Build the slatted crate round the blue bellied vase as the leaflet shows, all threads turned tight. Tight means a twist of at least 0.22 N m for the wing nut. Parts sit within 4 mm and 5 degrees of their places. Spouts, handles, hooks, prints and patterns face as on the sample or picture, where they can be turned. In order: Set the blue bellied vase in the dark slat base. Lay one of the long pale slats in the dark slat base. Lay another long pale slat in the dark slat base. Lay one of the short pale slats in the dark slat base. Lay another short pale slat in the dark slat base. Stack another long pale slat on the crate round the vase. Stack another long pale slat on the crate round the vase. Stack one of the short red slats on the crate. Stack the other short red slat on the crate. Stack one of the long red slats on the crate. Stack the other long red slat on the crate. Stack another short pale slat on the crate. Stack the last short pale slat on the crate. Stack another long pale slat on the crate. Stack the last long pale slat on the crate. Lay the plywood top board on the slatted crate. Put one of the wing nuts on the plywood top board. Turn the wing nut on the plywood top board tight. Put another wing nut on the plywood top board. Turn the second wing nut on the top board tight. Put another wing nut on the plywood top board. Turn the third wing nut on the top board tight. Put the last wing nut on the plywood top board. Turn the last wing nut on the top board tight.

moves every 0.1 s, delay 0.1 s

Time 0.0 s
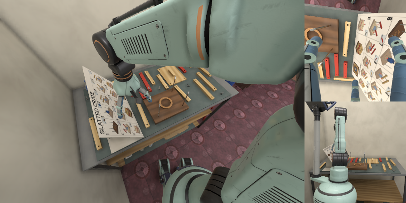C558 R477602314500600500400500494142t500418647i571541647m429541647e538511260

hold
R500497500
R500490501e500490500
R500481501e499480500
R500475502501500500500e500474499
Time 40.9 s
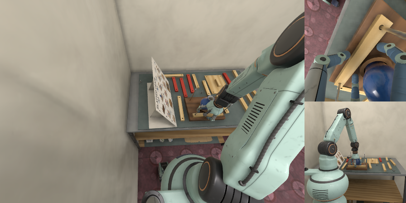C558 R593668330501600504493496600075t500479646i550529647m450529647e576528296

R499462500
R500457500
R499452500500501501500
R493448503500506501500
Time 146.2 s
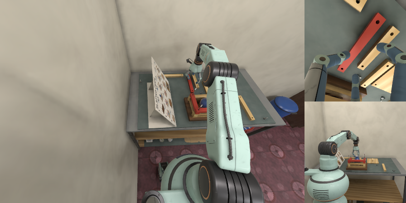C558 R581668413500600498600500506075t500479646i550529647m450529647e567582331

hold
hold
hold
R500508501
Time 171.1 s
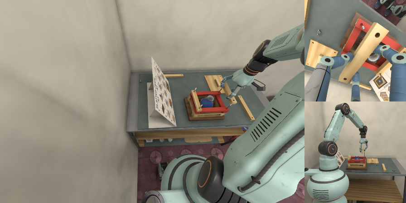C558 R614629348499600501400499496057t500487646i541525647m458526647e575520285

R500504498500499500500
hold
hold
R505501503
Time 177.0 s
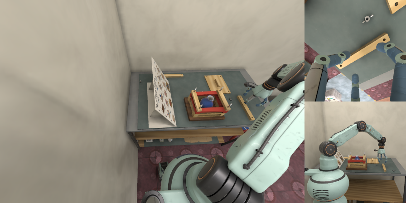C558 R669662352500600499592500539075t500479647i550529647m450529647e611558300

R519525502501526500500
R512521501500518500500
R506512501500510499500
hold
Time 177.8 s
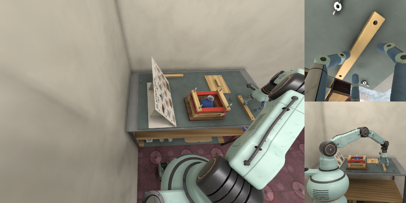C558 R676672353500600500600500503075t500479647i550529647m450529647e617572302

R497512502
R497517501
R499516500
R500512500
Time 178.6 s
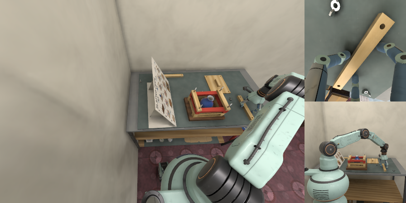C558 R675680354500600500600500504075t500479647i550529647m450529647e618575303

hold
Rt500505500i493496500m507496500
Rt500508498
Rt500508498i493496500m507496500
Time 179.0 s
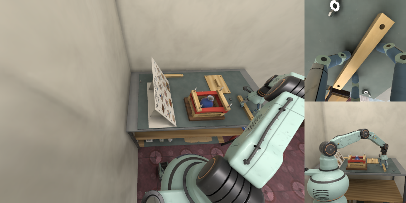C558 R675680354500600500600500504069t500481647i547527647m453528647e618576303

Rt500509497i494497500m506496500
Rt500508497i495497500m506496500
Ri495496501m506495500
Rt500506498i497495500m504495500
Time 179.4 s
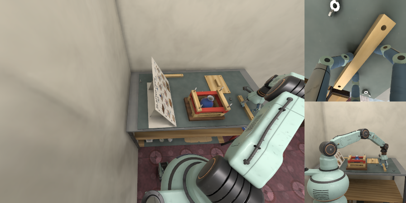C558 R675680354500600500600500504058t500488645i542526647m458526647e618576303

hold
Ri499496500m501496500
Ri500496500
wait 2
R500489500
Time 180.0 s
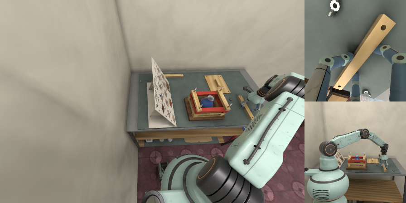C558 R675680354500600500600500504057t500488646i542526647m459525647e618576303

R499477500500501500500
R496466500500509500500
R492460500500518500500
R483455502500527500500
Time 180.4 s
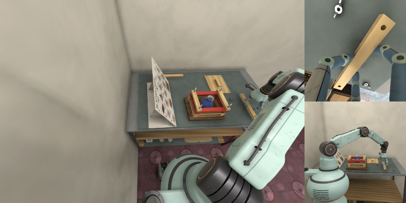C558 R675671354500600500600500499057t500488646i542526647m459525647e616569302

R474456503500534501500
R468460503500537500500
R465466504500538500500
R462471504500539501500
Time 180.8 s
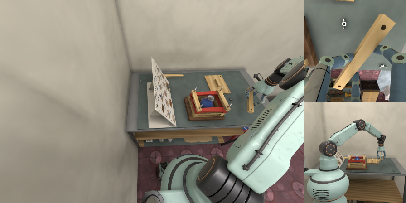C558 R664652355501600500588499453057t500488646i542526647m459525647e607552300

R460475504499538501500
R457476505499538501500
R453477505500539500500
R449480505500535500500
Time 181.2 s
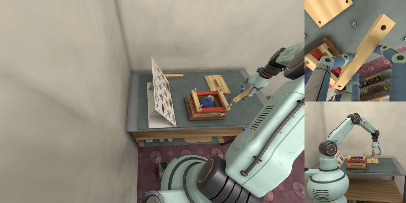C558 R647640357501600500547499412057t500488646i542526647m459525647e595539298

R447482506499528501500
R445485507499517501500
R444487507
R447491505
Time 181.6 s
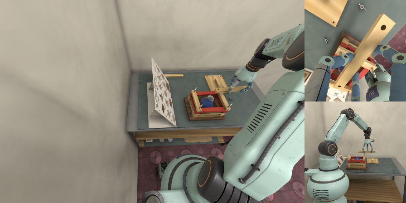C558 R623632359501600499507499400057t500488646i542526647m459525647e582529295

R451495505500500501500
R463501504
R475505503
R488504502
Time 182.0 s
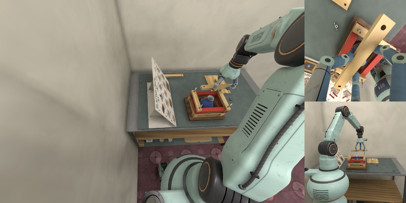C558 R603630361501600499506499400057t500488646i542526647m459525647e572524293

hold
hold
hold
R497501504
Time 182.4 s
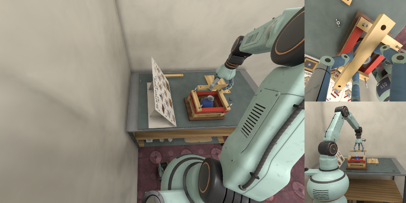C558 R599631362501600499506499400057t500488646i542526647m459525647e570524293

R494503509499500500500
R493504511498500500500
R493504511
R496504507
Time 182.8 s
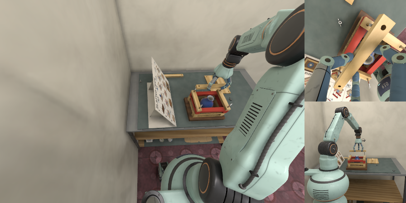C558 R597632365500600497506497400057t500488646i542526647m459525647e570526296

R499505502
R500507500
R500507500
R500507500
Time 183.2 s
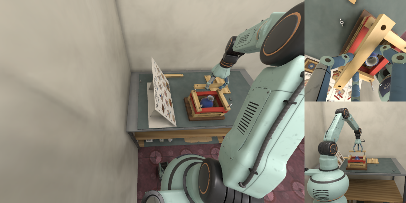C558 R596635367500600497506497400057t500488646i542526647m459525647e570527298

R500507500
R500505500
hold
hold
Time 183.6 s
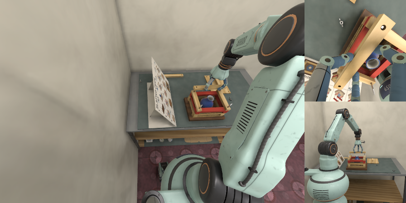C558 R596638367500600497506497400057t500488646i542526647m459525647e571528299

hold
R500509500499500500500
R500518500
R500519500
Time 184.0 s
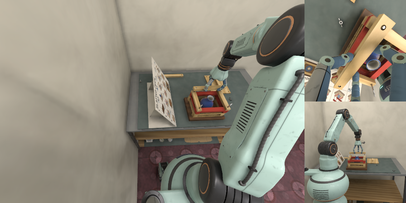C558 R596640367500600496506496400057t500488646i542526647m459525647e571529300

R500514500
R500508499
hold
R500500500
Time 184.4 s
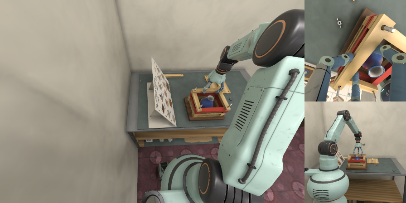C558 R596645366500600496506496400057t500488646i542526647m459525647e572532302

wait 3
Rt500496499i507504500m493504500
hold
Ri507504500m493504500
Rt500495500i506503499m493504499
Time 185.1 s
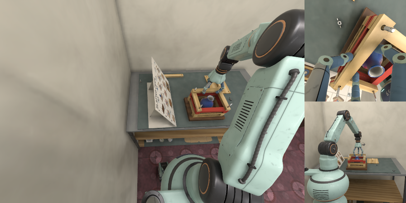C558 R596645366500600496506496400065t500485645i546528647m455528647e572532302

Rt500495501i503501499m496501499
Ri501500500
Ri500499500m500499500
Rt500499501
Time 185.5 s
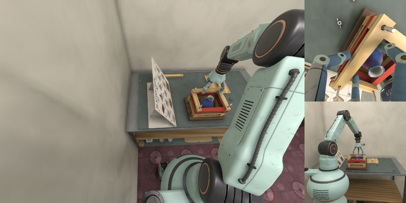C558 R596645366500600496506496400076t500479646i550530647m449530647e572532302

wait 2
R500486500m500499500
R499474502500499500500
R494472513499490500500
R489479527497478499500
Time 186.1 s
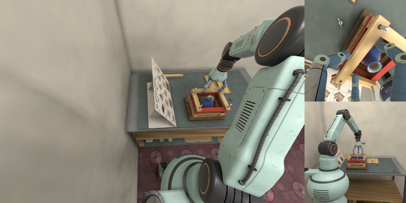C558 R596640367501600496507496400076t500479646i551529647m450529647e571530300

R485493537497468498500
R483506541497463497500
R484512539497461497500
R485513535497461496500
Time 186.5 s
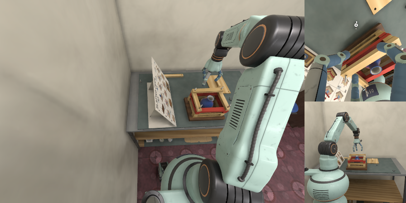C558 R590636381506600493549491413076t500479646i551529647m449529647e567537309

R486513533498460496500
R487513530499461496500
R487514529500460495500
R488514528501461495500
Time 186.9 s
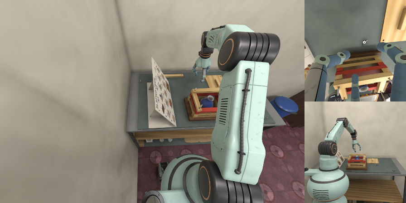C558 R584641396515599495589484457076t500479646i551529647m449529647e563548318

R488514528502460496500
R488514527502460496500
R488514527502461496500
R489516527503460496500
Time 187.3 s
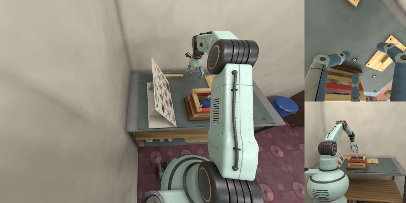C558 R579648409521597508596478515076t500479646i551529647m449529647e559555323

R489516528504460496500
R488517529504460497500
R488519530505460498500
R489520532505461498500
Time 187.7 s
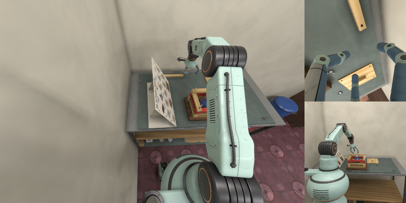C558 R574655421516596524570472566076t500479646i551529647m449529647e558562326

R488522534505462499500
R488524534505465500500
R490523527504473500500
R493520519503481501500
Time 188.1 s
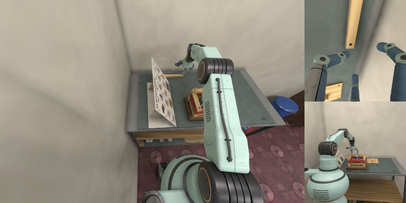C558 R568664436501594535524466591076t500479646i551529647m449529647e560578331

R497511510502490501500
hold
hold
R500500500
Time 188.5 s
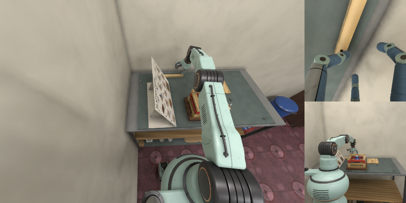C558 R566669441494593537508463593076t500479646i551529647m449529647e561592333

R500501500
R500507500
R501513500
R501513500
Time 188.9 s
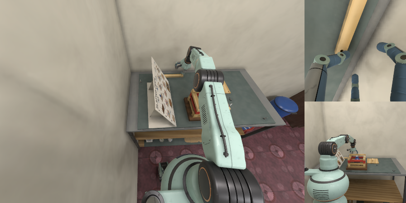C558 R566671441494593537508463593076t500479646i551529647m449529647e561592334

R501509500
hold
R500501500
Rt500499501
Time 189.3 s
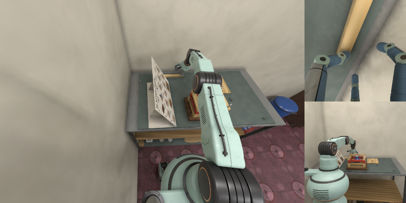C558 R566675441494593537508463593075t500480646i551529647m449529647e562595334

Rt500498502
Rt500497502
R503501499t500496502
R507501497t500495501
